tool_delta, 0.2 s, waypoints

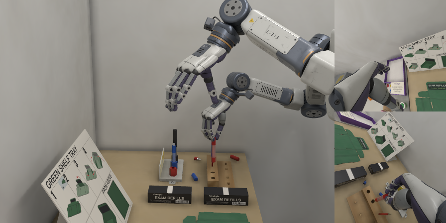R 171 543 1585, 0 100 1, -90 0 -43, 5, tips 15 37 124, 24 56 125, 7 58 125, -10 43 56, -22 41 51. L 59 267 1032, 0 100 0, 92 0 40, 96, tips 15 12 123, 21 -106 124, 4 -106 125, -13 -107 122, -28 -104 102. Base. Camera 718, 0 27 96, 100 0 0

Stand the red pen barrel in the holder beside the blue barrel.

R496509500500500500495t501509497i500496498m500494498r500500500l501500500 L500500501 B500500500
